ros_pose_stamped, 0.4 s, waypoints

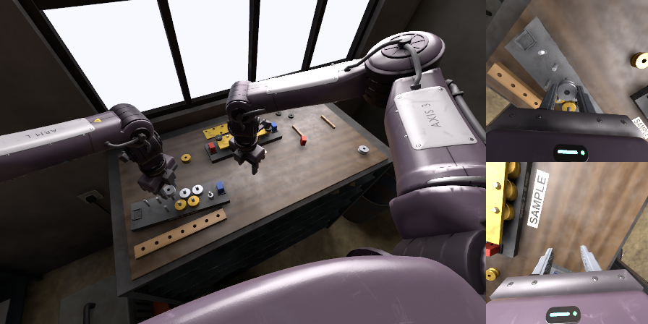R 513 -174 107, 4 -8 -100, -87 -50 0, 53. L 512 102 96, 0 0 -100, 76 -65 0, 38. Base. Camera 129 -25 660, 58 -20 -79, -32 -95 0
right_pose: {position: {x: 0.5126, y: -0.1741, z: 0.1070}, orientation: {x: 0.865, y: -0.499, z: 0.038, w: 0.022}}
right_gripper: {position: 0.0528}
left_pose: {position: {x: 0.5122, y: 0.1020, z: 0.0962}, orientation: {x: 0.907, y: 0.421, z: 0.000, w: 0.001}}
left_gripper: {position: 0.0375}
base: {forward: 0.0000, left: 0.0000, turn_left: 0.000}

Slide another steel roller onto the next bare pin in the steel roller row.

right_pose: {position: {x: 0.5127, y: -0.1741, z: 0.1071}, orientation: {x: 0.865, y: -0.499, z: 0.038, w: 0.022}}
left_pose: {position: {x: 0.5120, y: 0.1024, z: 0.0798}, orientation: {x: 0.907, y: 0.421, z: 0.001, w: 0.001}}
left_gripper: {position: 0.0000}
base: {forward: 0.0001, left: 0.0000, turn_left: 0.000}
